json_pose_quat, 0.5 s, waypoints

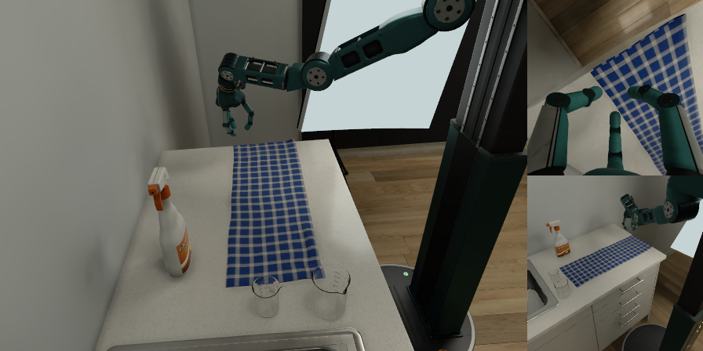R 609 -251 98, -14 0 -99, -50 86 7, 44, tips 0 -31 152, 26 15 153, -26 15 152. Camera 548 929 688, -1 -83 -56, -100 5 -5
{"arm": {"position": [0.609, -0.251, 0.098], "rotation": [0.069, 0.260, -0.963, -0.018], "gripper": 0.044, "thumb": [0.000, -0.031, 0.152], "index": [0.026, 0.015, 0.153], "middle": [-0.026, 0.015, 0.152]}}

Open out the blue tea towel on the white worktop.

{"arm": {"position": [0.607, -0.255, 0.031], "gripper": 0.045, "thumb": [0.000, -0.030, 0.152], "index": [0.026, 0.016, 0.153], "middle": [-0.026, 0.016, 0.152]}}
